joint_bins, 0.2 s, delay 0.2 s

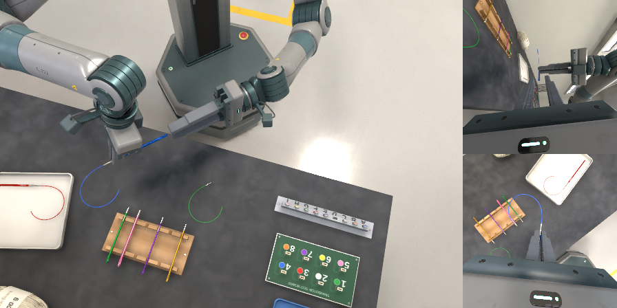R joints 102 63 -92 99 82 -108 124, 580 -513 1015, -1 -31 -95, -100 1 0, 5. L joints 47 -9 -49 78 -91 40 -141, 583 -372 1008, 0 -100 0, 0 0 100, 28. Torso joints 654. Camera 947 -423 1775, -31 17 -94, 48 88 0

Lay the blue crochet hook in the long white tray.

124 142 128 120 122 134 123 0 128 130 128 130 129 129 129 56 128
